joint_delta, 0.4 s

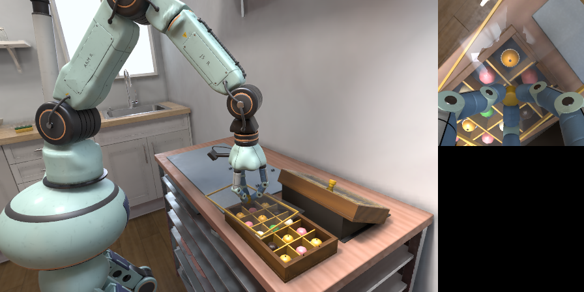R joints 41 30 106 8 39 -65, 349 -318 87, -1 1 -100, 95 30 0, 11, tips 0 -14 146, 12 7 146, -11 7 146. Torso joints 279. Base. Camera 28 -789 425, 44 84 -32, 87 -48 -8

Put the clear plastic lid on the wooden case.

R537579361490558558499t500522487i474485481m526484480
